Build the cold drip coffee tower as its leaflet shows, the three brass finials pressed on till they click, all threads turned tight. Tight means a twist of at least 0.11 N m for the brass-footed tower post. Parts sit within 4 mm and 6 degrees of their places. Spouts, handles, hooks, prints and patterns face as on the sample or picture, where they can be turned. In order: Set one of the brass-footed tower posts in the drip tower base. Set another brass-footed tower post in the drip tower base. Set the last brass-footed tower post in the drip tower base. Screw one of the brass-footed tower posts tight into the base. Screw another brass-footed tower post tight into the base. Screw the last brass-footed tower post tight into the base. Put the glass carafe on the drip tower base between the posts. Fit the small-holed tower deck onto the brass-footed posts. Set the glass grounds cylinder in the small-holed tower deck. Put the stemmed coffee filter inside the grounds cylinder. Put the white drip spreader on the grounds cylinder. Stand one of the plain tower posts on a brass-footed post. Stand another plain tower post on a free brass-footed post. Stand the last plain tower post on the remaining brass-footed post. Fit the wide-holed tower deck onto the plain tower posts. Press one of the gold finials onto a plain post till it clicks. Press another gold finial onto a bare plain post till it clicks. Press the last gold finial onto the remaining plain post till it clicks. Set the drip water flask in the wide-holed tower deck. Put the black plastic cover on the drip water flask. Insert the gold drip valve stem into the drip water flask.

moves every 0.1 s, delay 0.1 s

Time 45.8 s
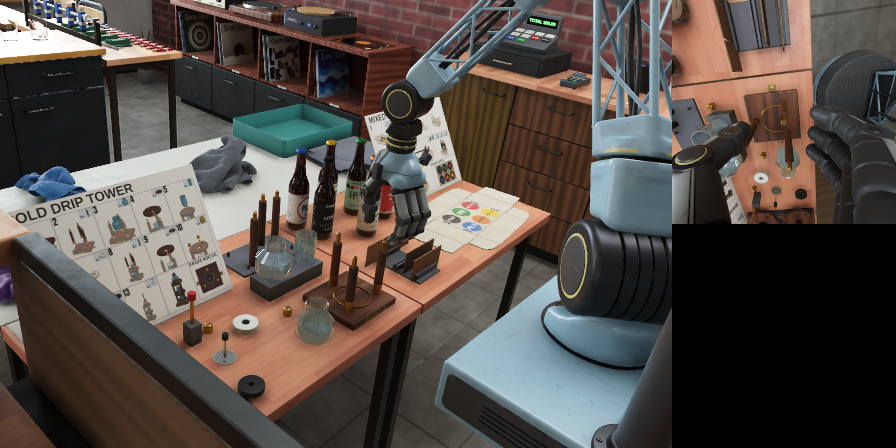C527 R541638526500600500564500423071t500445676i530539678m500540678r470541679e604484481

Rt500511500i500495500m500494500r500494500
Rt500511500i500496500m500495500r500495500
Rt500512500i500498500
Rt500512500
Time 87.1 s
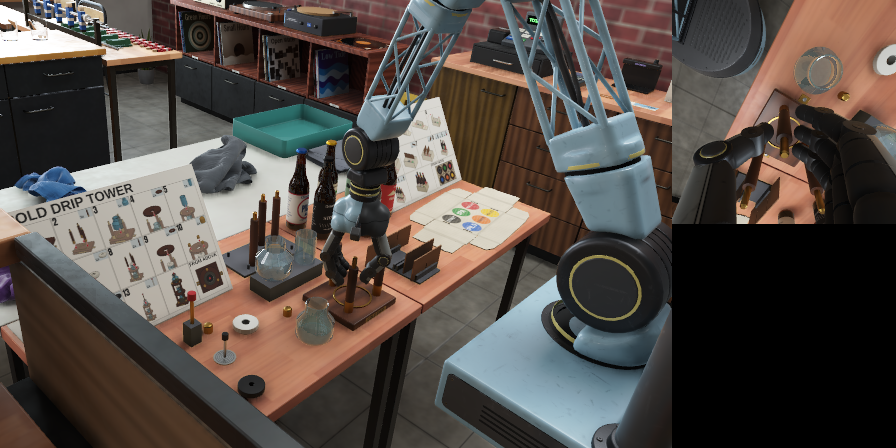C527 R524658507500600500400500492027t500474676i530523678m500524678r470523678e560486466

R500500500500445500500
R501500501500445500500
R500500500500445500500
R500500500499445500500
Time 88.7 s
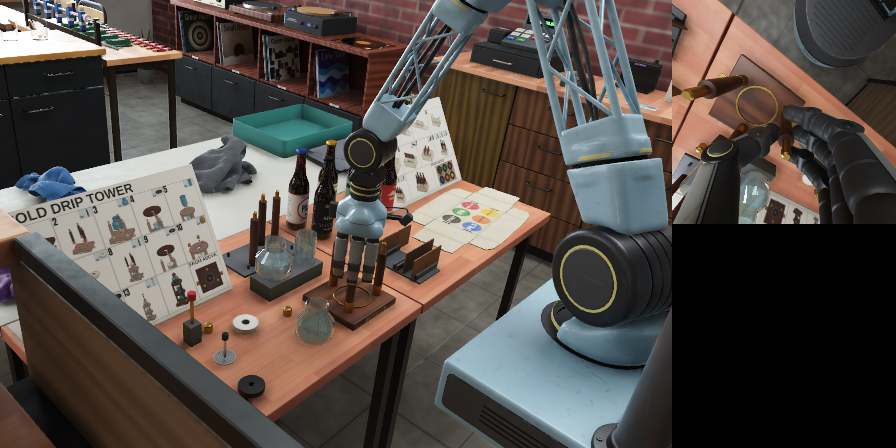C527 R525658507500600499469499405014t500483675i530507674m500520678r470507674e571487476

R499499498500556500500t500511496i500503502m500489497r500503502
R499500499500556500500t500509496m500491497r500503501
R499500499500557500500t500507497i500503501m500492498r500503501e478499481
R498500499500557500500t500506498i500503501m500493498r500503501
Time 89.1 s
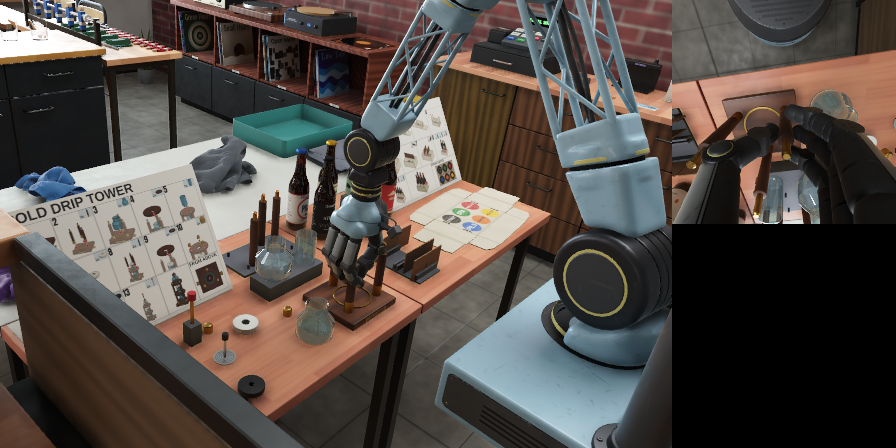C527 R525658507500600499411500455015t500482675i530510676m500520678r470510676e564486469

R498500500500556500500t500505498i500503501m500492498
R499500500500556500500t500506498
R499500500500557500500i500501500
R499500500500557499500t500507497
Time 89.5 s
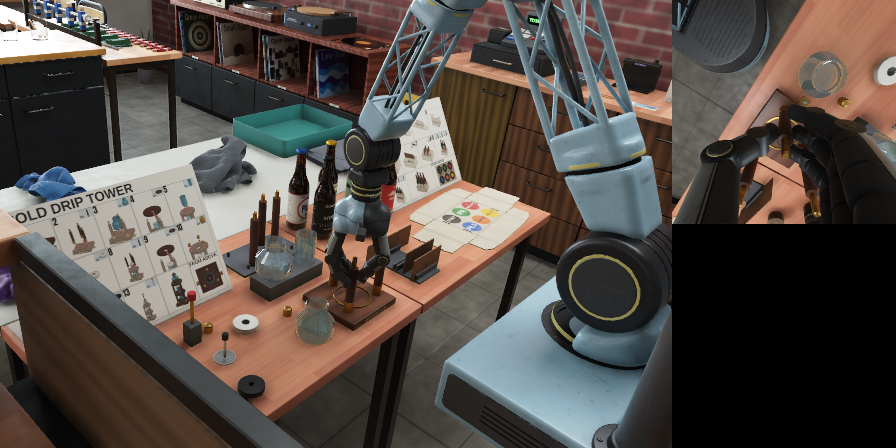C527 R525658506500600499409500541015t500481676i530513677m500520678r470513676e557486463

R499500501500556499500
R499500501501556500500t500508497i500499500
R500500501501556500500m500492497
R500500501500556500500t500509497m500491497r500499500
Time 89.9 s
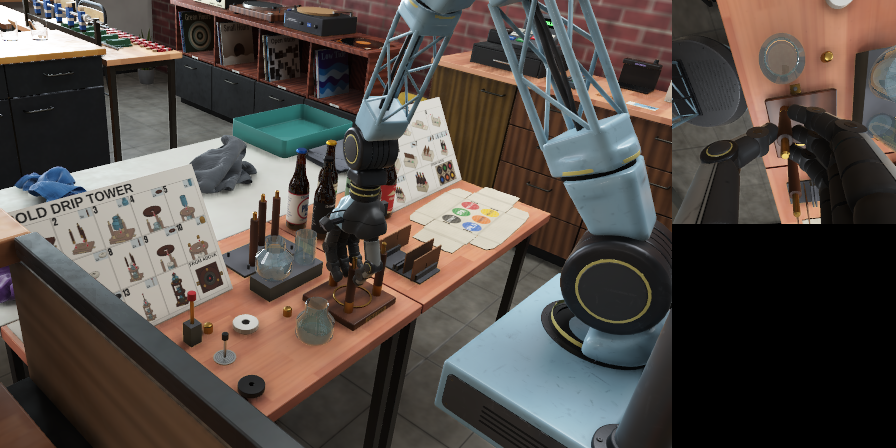C527 R525658506500600500466500594015t500481675i530512676m500520678r470513676e549487455

R500500501500556500500e477507481
R500500501500556500500m500492497
R500500501500555500500
R501500501500555500500t500508497r500501500
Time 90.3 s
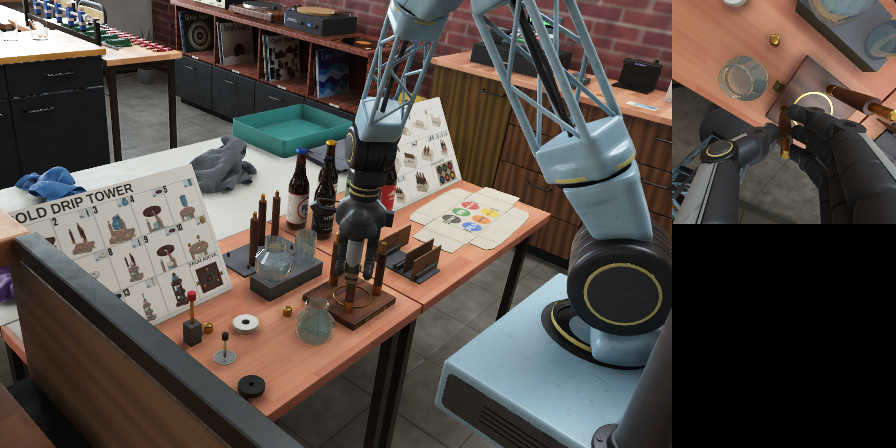C527 R524658506500600499535500594015t500481675i530512676m500520678r470512676e540490448

R501501501500555499500t500507497i500501500
R501501500500555499500t500507498m500493498
R501500500500554500500
R501500500500553500500t500508497i500499500m500492498e476514480
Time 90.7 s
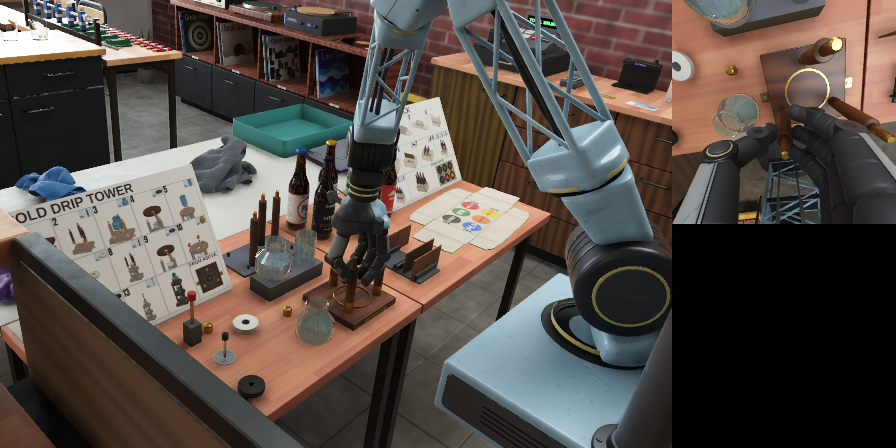C527 R524658507501600499591500542015t500481676i530512676m500519678r470513676e532494440

R501501500500551500500i500499500
R501501500500547499500
R502501500500530499500t500507497
R501501499500512500500i500501500
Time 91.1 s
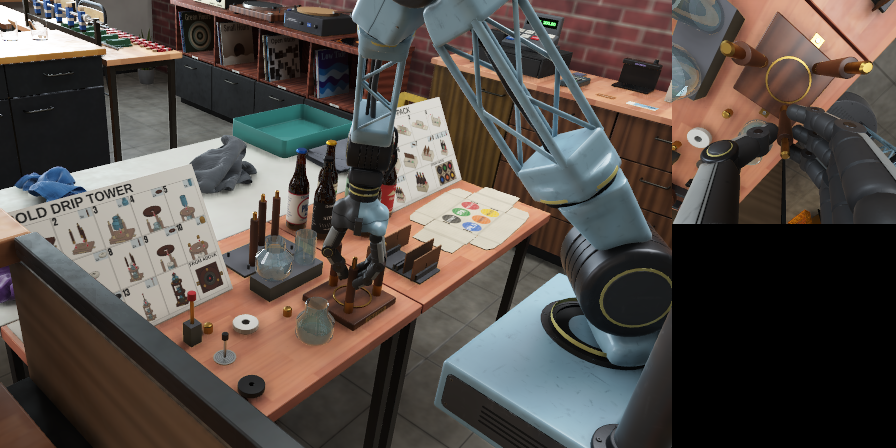C527 R524658507501600499596499471015t500481676i530512676m500519678r470513676e524500433

Rt500507498m500493498
hold
Rt500506498m500494498
R501500499t500502499m500498499
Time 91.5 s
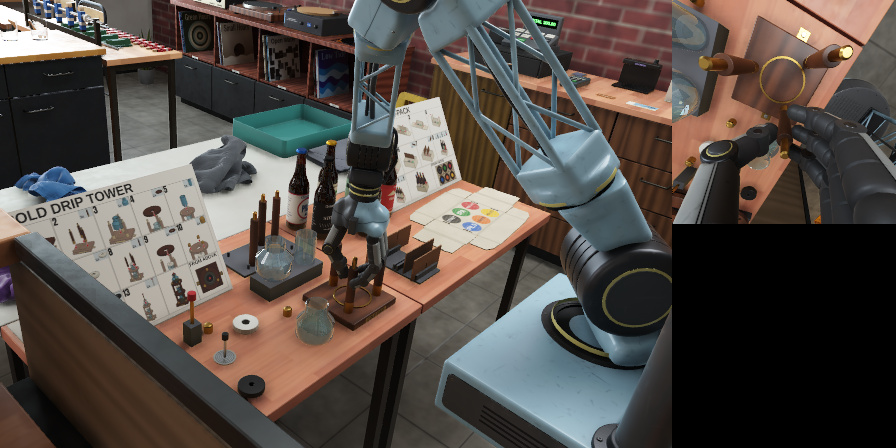C527 R524658507500600499595500469015t500481676i530513676m500519679r470513676e524499433

R501499499t500499500m500501500
Rr500501500
R501500500500496500500t500499500i500501500m500501500r500502500
R501500500500480500500i500502500m500501500
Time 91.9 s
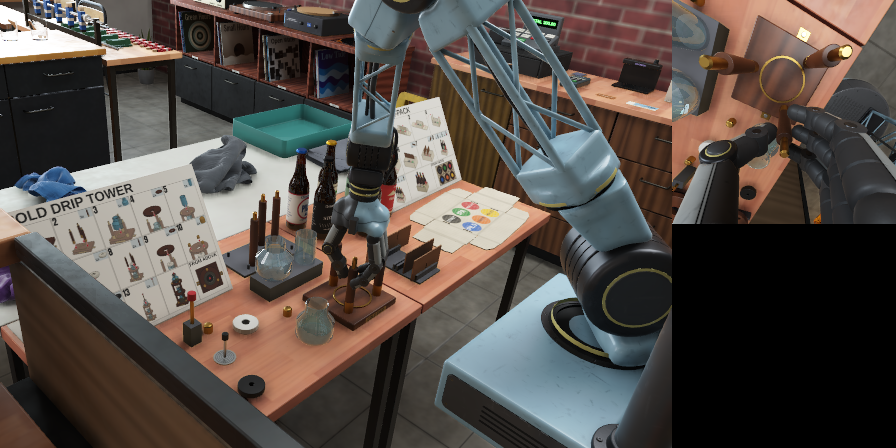C527 R524658507500600499597500474019t500479676i530513676m500521679r470514676e524499433

R501500500500462500500t500497499i500504500m500503500r500504500
R500500500500451500500t500495500i500508501m500504500r500507501
R500500500500448500500t500494499i500508501r500507501
R500500500500447500500t500496500i500506501m500501499r500506501
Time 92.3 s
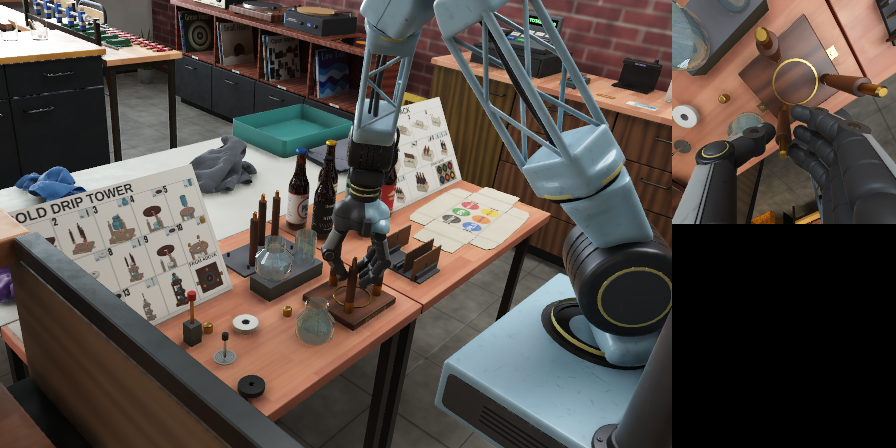C527 R524658507501600500594500533026t500475676i530520677m500524679r470519677e532494440

R500499500500447500500t500499500i500504501r500504501e519490515
R500499500500447500500
R500500500500446500500
R501500501500445500500t500501500
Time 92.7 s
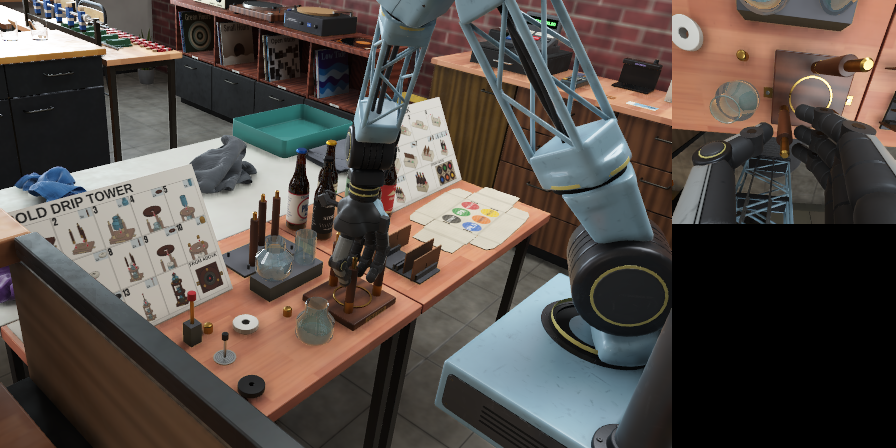C527 R524658507501600500545500589027t500473676i530523678m500524678r470523678e540490447

R501499500500445500500
R500499499500445500500
R500500500500445500500
R500500501500445500500
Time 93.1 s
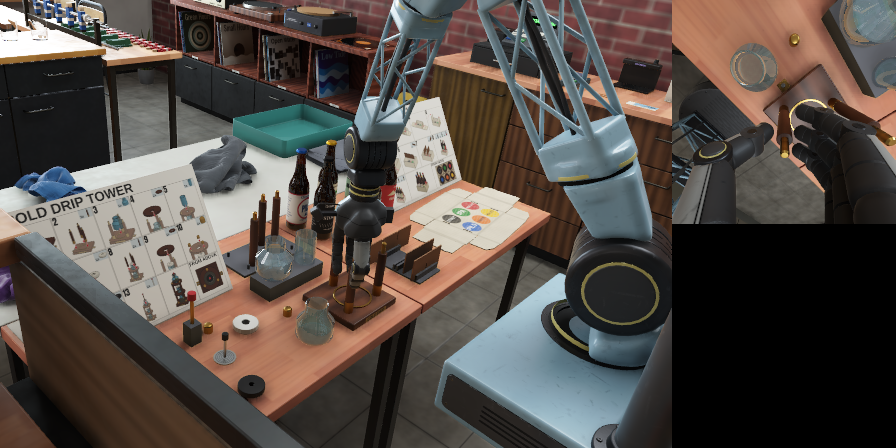C527 R525658507501600500468500595027t500474676i530523678m500524678r470523678e548488455

R500500500500445500500
R500499500499445500500
R501500500499446500500
R500500501500446500500
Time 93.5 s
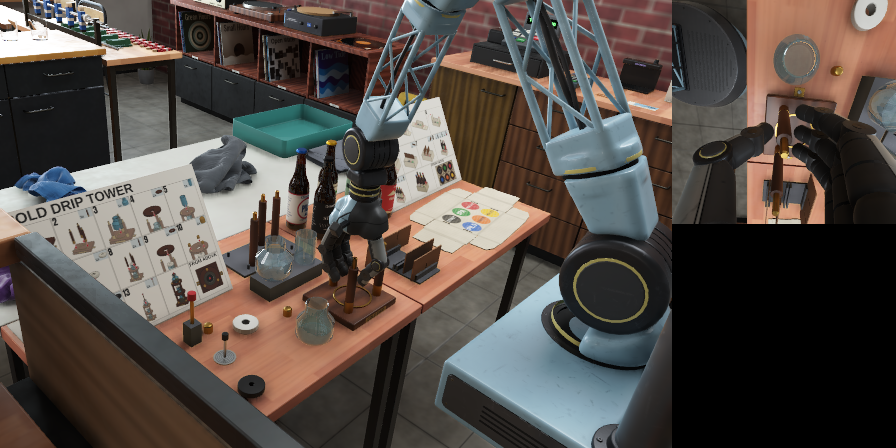C527 R524658507500600500410500544027t500474676i530523678m500524678r470523678e556486462

R500500500500445500500e516499514
R500500499500445500500
R500500500500445500500
R501500500500445500500
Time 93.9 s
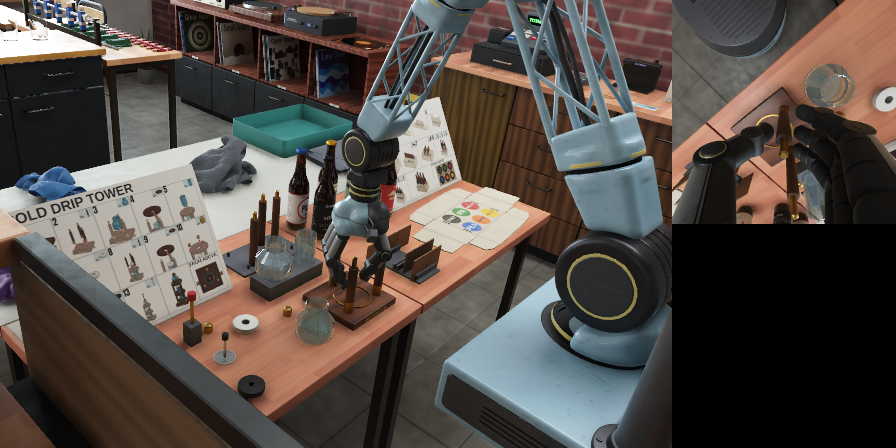C527 R524658507500600500406500467027t500474676i530523678m500524678r470523678e563486468

R501500500499445500500
R500500500499445500500
R500500501500445500500
R500500500500445500500t500503500i500496500m500497500r500497500e516503514
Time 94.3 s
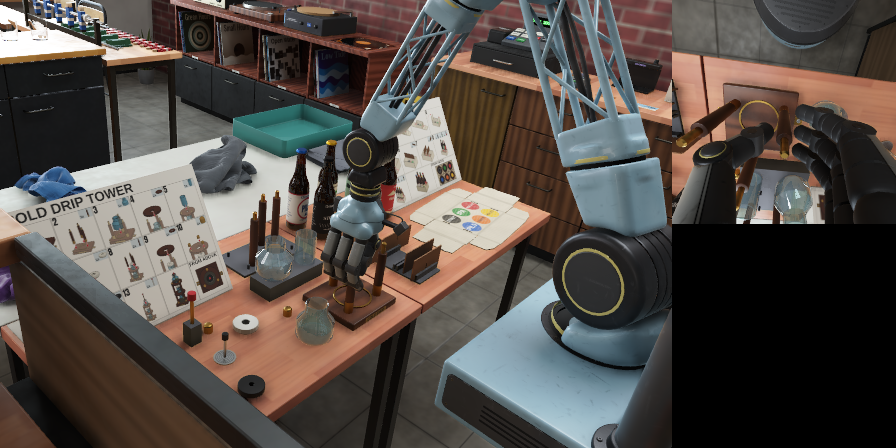C527 R525658507500600500467500406027t500474676i530523678m500524678r470523678e570487475

R500500500500446500500t500504500i500495500m500496500r500495500
R500500500500459500500t500504500i500495500
R500500500500480501500t500504500i500496500m500496500r500495500
Rt500504500i500497500m500496500
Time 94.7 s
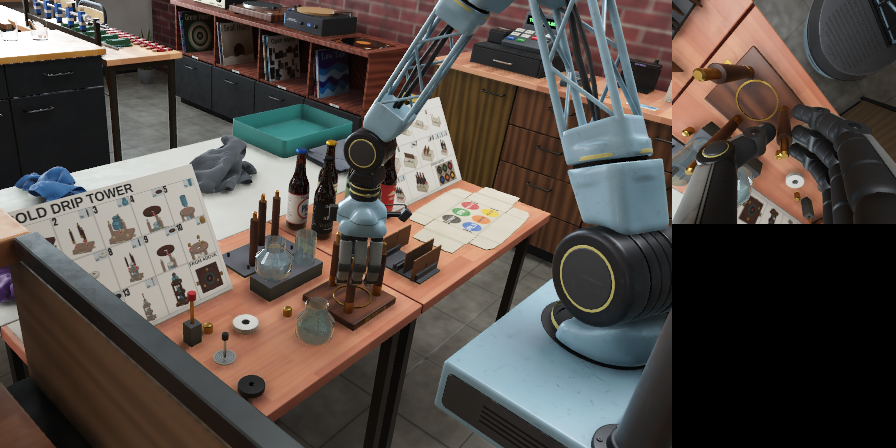C527 R524658507500600500514500401018t500478676i530518678m500520678r470518678e575488480

Rt500505498i500497499m500498499r500498499
Rt500515494i500493497m500493497r500493497
R500500500500514500500t500523489i500488495m500488495r500489495
R500500499500535500500i500490496
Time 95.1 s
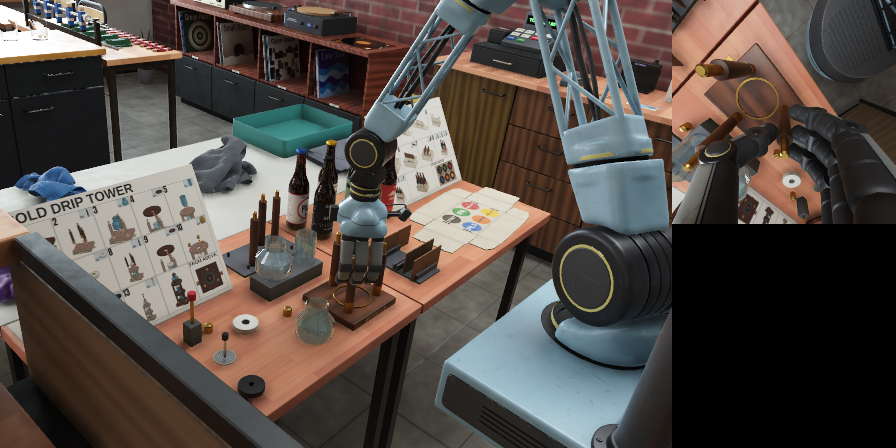C527 R524658507500600500501500400014t500483674i530509675m500520678r470509674e575488480

R500499498500551500500i500493498m500485495r500494498
R500499498500556500500t500518492i500498500
R500499498500556500500t500517493m500486496r500500501
R499499498500556500500t500515494i500501501r500501501
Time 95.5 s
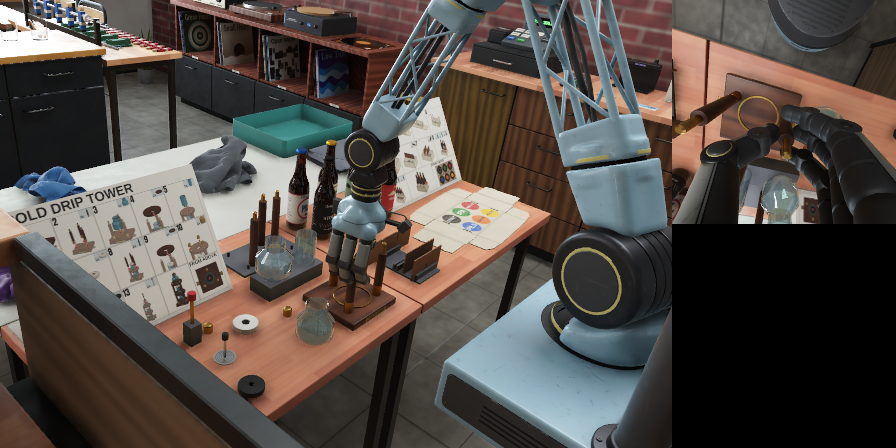C527 R525658507500600500438499421014t500483674i530505674m500520678r470506673e569487474

R499499498500557500500t500513495i500502501m500487496r500502501
R498499499500557500500t500511495i500503501m500488496r500503501
R498500499500556500500t500509496i500504501m500491497r500504501e478500482
R498500500500556500500t500508497r500504502
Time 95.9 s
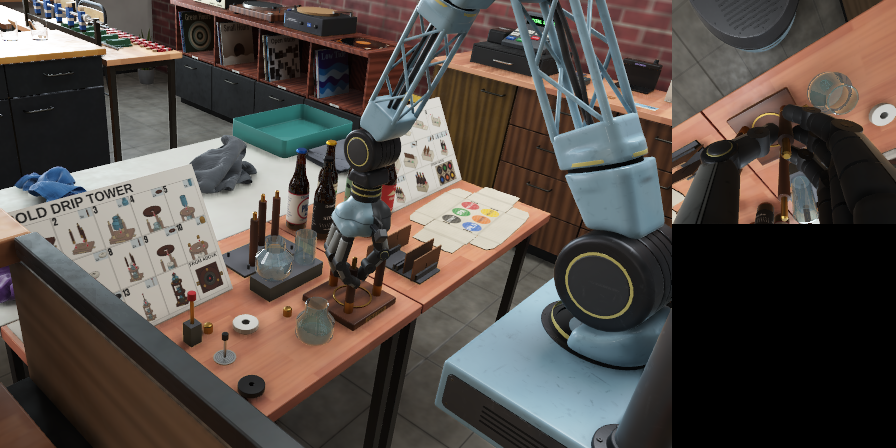C527 R525658507500600500401500489015t500482675i530508675m500520678r470509675e561486467

R498500500500556500500t500508497i500503501
R499500501500556500500t500509497i500501501r500501501
R499500501500556500500t500510496m500491497
R499500501500556500500i500499500m500490497r500499500
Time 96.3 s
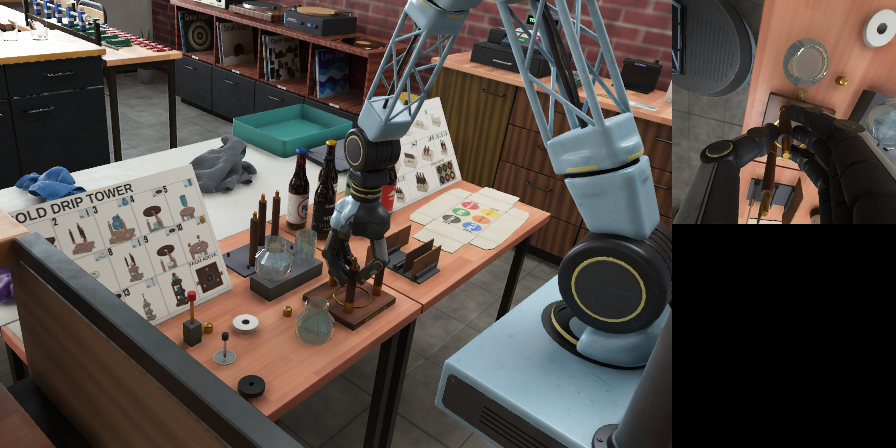C527 R525658506500600500422500563015t500482675i530510676m500520678r470511676e554487460

R499500501500557500500
R499500501500557500500
R499500501500556500500t500509497e476506480
R500500502500556500500
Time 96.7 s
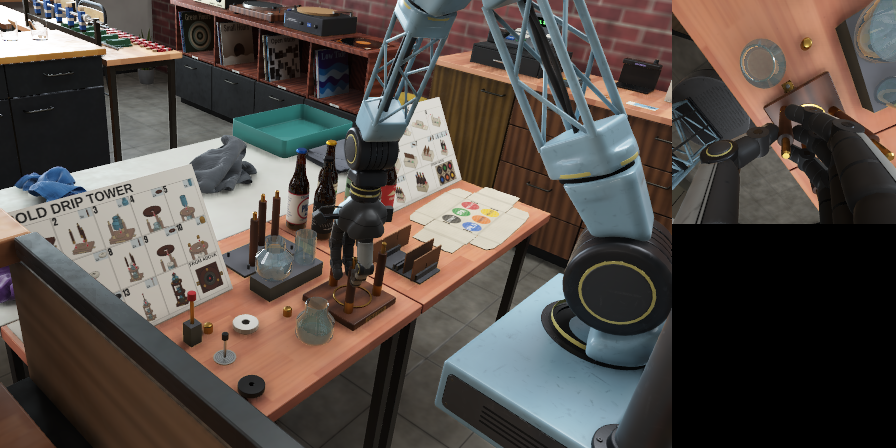C527 R524658506500600500490500600015t500482675i530509676m500520678r470510676e546488453

R500500502500556499500t500508497i500501500m500491498r500501500
R500500501500556499500
R501500501500556500500t500508497
R501500501501555500500t500507497m500492497
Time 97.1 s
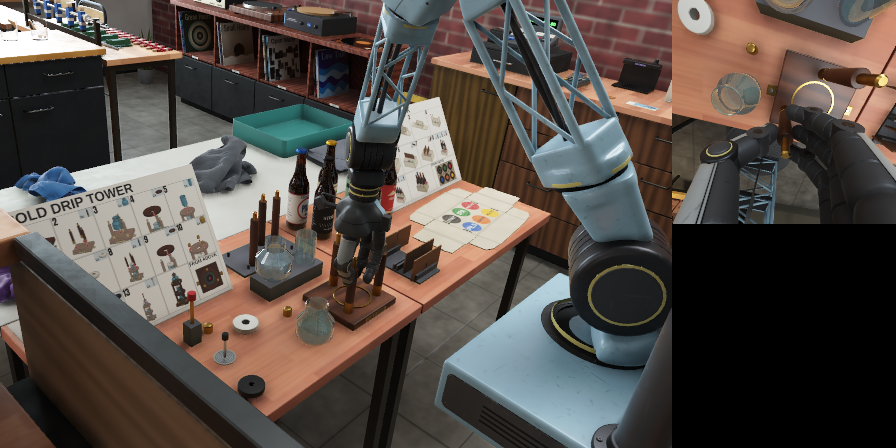C527 R524658507500600499564500577015t500481675i530510676m500520678r470511676e537491445

R501501501500553500500t500507498
R501501500500553500500m500493498
R501500500500553500500t500509497m500492498e475515479
R501500500500552499500
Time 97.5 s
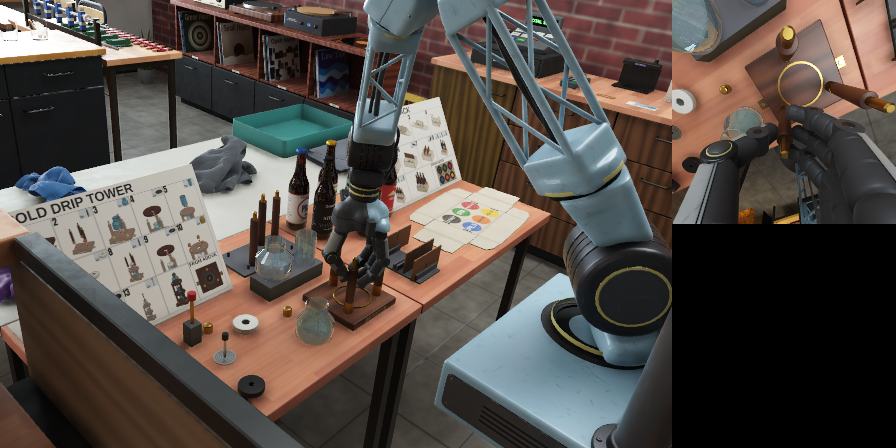C527 R524658507500600499599500511015t500481676i530510676m500519678r470511676e529496438

R501501500500545499500t500508497m500493498
R501501500500527500500r500501500
Rt500507498i500501501
Rt500506498
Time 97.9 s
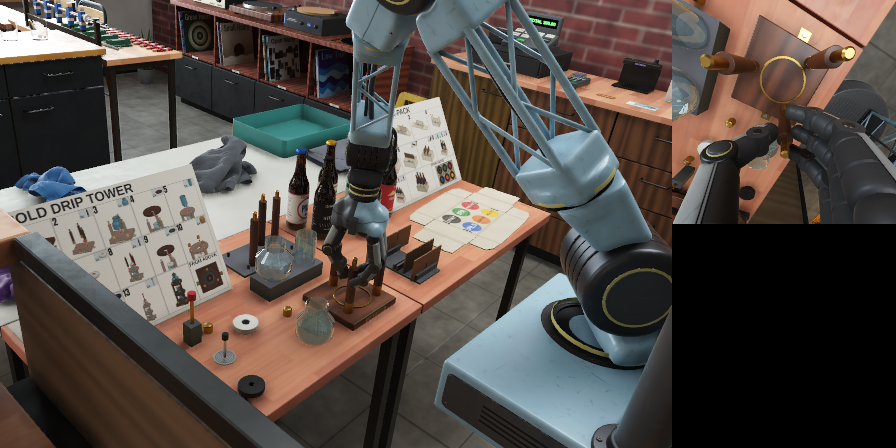C527 R524658507500600499595500470015t500481676i530511677m500519678r470512676e523500433

hold
Rt500504499m500496499
R501500499t500501500m500499500
R501499499t500499500m500501500
Ri500501500r500501500
R501500500500494500500m500501500r500502500
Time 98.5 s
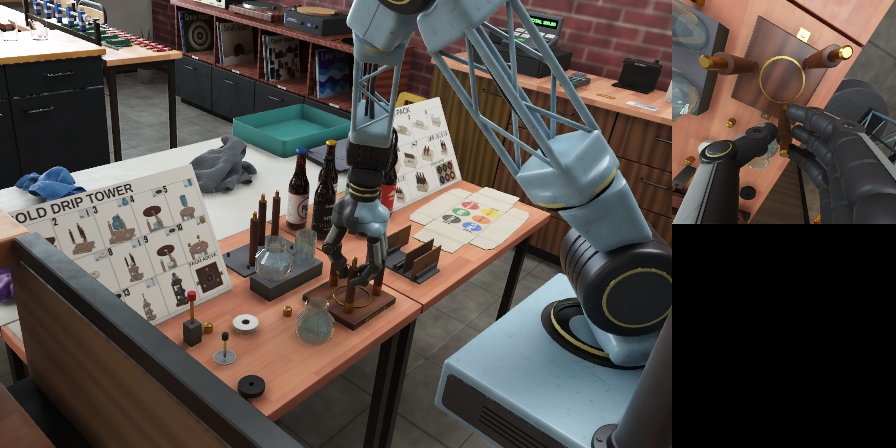C527 R524658507500600499596500470019t500479676i530512677m500520678r470512676e523500433

R500500500500476500500t500500499i500502500m500502500r500502500
R500500500500459500500t500497499i500504500m500504500r500504500
R501500500500450500500t500494500i500509501m500504500r500508501
R500500500500448500500t500494500i500509501m500502500r500508502
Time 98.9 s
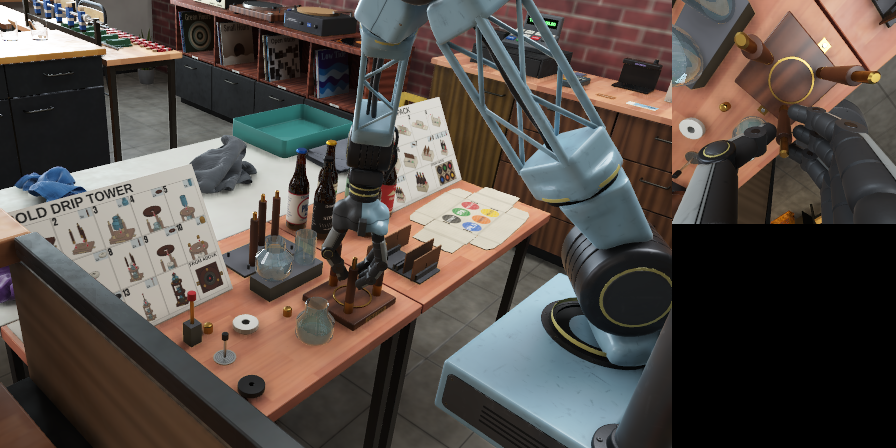C527 R525658507501600500596499528026t500475676i530518677m500524679r470518677e529496438

R500500500500447500500t500497501i500507501r500507502
R500499500500447500500i500504500r500504501
R500499500500447500500t500501500i500502500
R500499500500446500500
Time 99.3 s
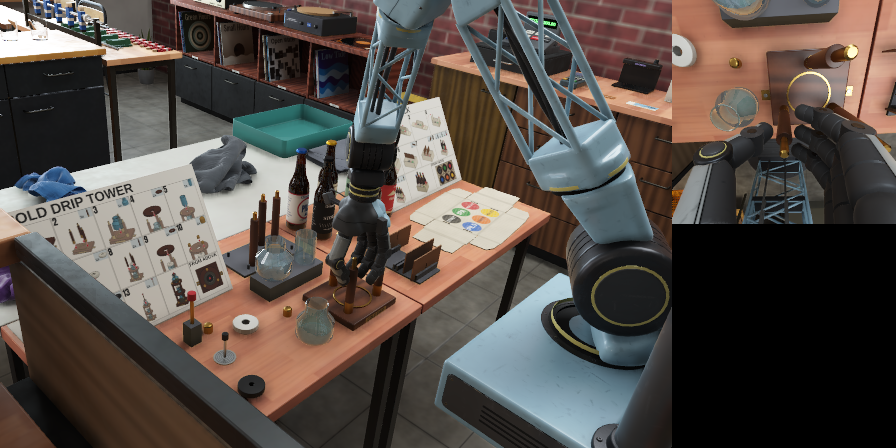C527 R524658507501600500550500587028t500473676i530523678m500524679r470523678e538491446

R500500500500445500500e519493516
R501500501500445500500
R501500500500445500500
R500499500500445500500
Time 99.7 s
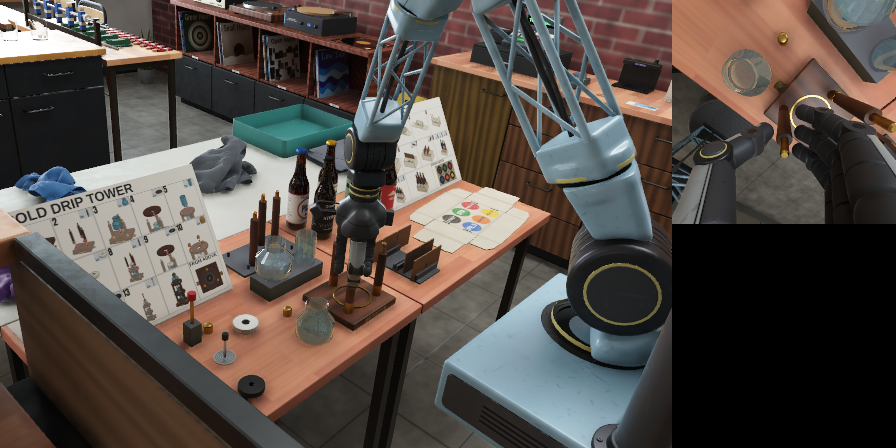C527 R524658507501600501483500599027t500474676i530523678m500524679r470523678e546488453

R500500500499445500500
R500500500499446500500
R501500501500446500500
R501499500500445500500
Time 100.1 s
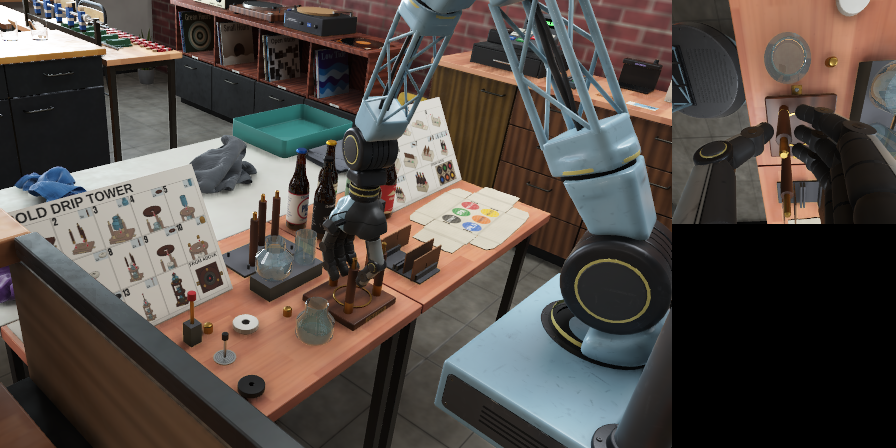C527 R525658507500600500418500558027t500474676i530523678m500524679r470523678e554487460

R500500499500445500500
R500500500500445500500
R500500500499445500500e517500515
R500500500499445500500
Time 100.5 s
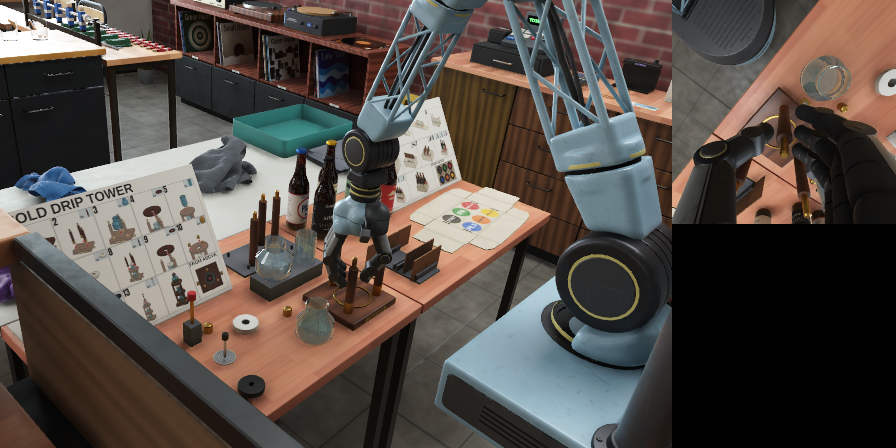C527 R525658507500600500402500482027t500474676i530523678m500524679r470523678e561486467

R500500500500445500500
R501500500500445500500
R500500500500445500500
R500500500500446500500t500501500i500499500m500498499r500499500
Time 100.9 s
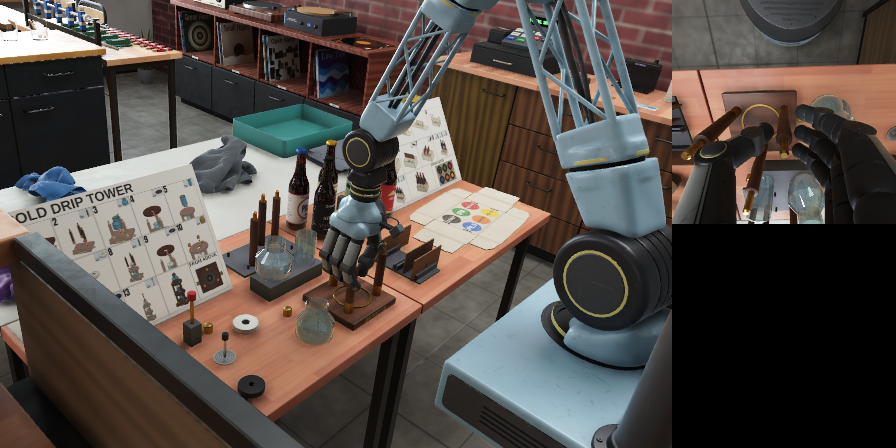C527 R525658507500600500444500417027t500474676i530523678m500524679r470523678e568487473

R500500500500446500500t500505500i500496500m500494499r500495500
R500500500499447500500m500494500
R500500501499463500500t500505500i500495500r500495500
R500500501500484501500t500503499i500499500m500499500r500499500
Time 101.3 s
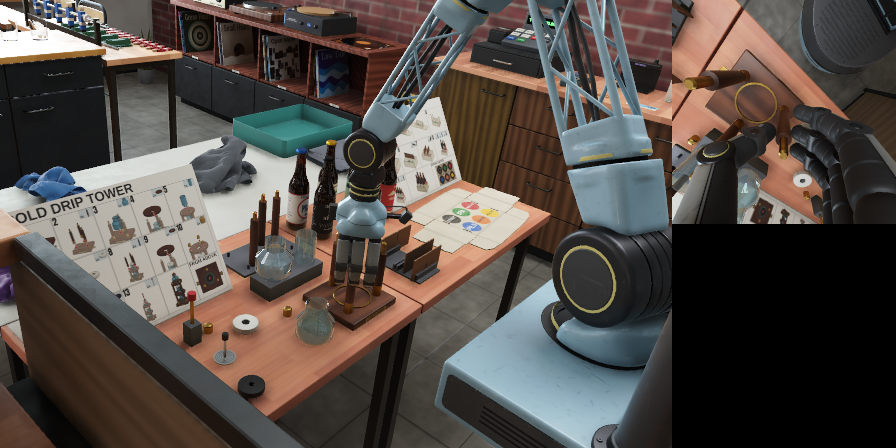C527 R525658507501600499511499401019t500478676i530519678m500520679r470519678e575488480

Rt500512495i500495498m500494497r500494498
R500500499500500500500t500522490i500490496m500488495r500489496
Rt500524488i500488495m500486494r500488495
Ri500491497m500484495r500491497
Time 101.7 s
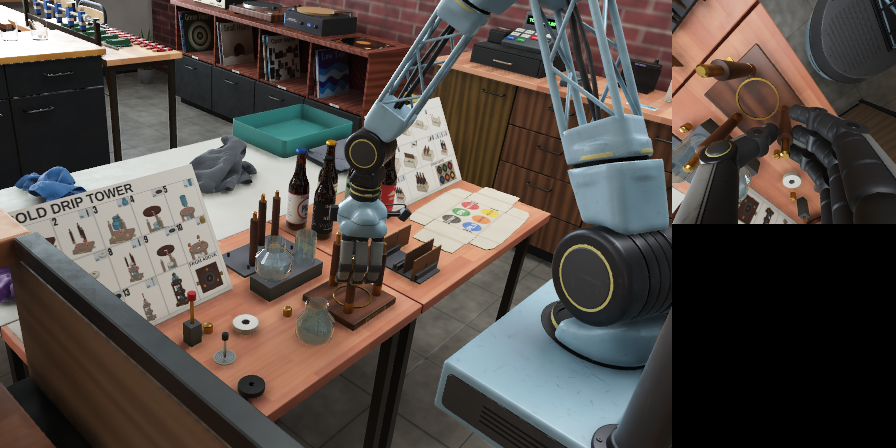C527 R524658507500600499514499401015t500482674i530510674m500520678r470509675e576488481

R500499498500502500500t500520491i500496499r500496499
R500499498500518500500t500518492m500484495r500499500
R500499498500539500500t500517493i500501501m500485495r500501501e484495485
R500499498500553500500t500515494i500502501m500486495r500502501
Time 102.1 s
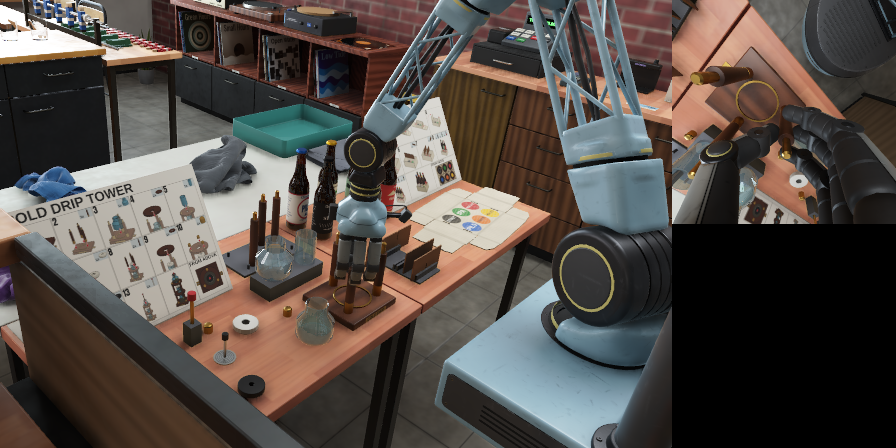C527 R525658507500600499489499401014t500483674i530507674m500520678r470506674e573488479

R500499498500556500500t500513495i500503501m500487496r500503501
R499499498500556500500t500512495i500503501m500488496r500503501
R499500498500556500500t500511496i500503501r500503501
R499500499500557499500t500511496m500489497
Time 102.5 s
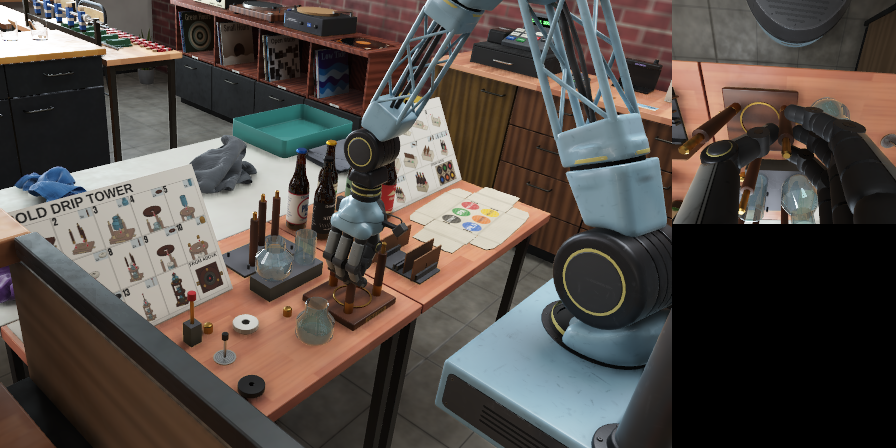C527 R525658507500600499422499438015t500482675i530510675m500520678r470509675e566486472

R499500499500557499500t500510496i500502501
R498500500500557500500t500511496i500500501m500488497
R498500500501556500500
R498500500501556500500
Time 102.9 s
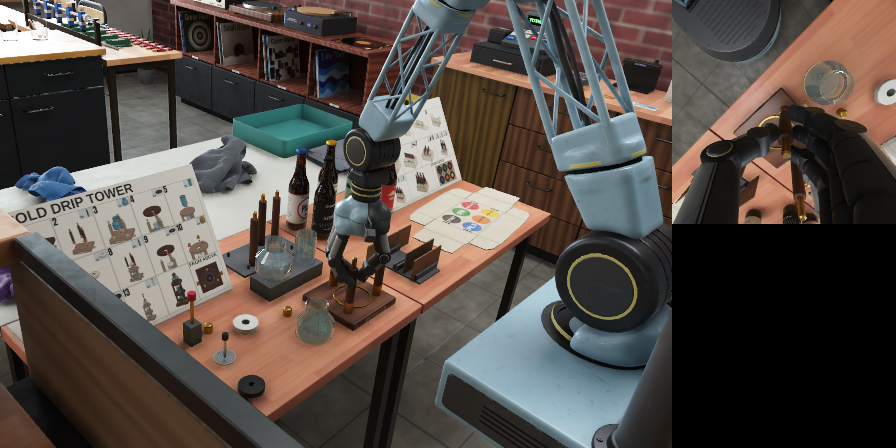C527 R525658507500600499401500513015t500482675i530511676m500520679r470510675e559486465

R498500500500556500500t500510496i500501500m500489496e478502481
R499500501500557500500t500509497m500490497r500501501
R499500501500557500500t500508497i500502500m500491497r500502501
R499500501500556500500t500507497
